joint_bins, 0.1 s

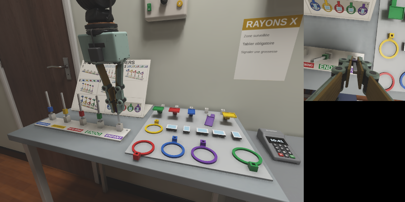R joints 15 21 138 9 13 -24, 548 -129 111, 14 0 -99, 0 -100 0, 12. Torso joints 50. Camera 135 -400 284, 90 30 -31, 31 -95 -1

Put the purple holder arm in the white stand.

128 128 128 128 128 128 0 128
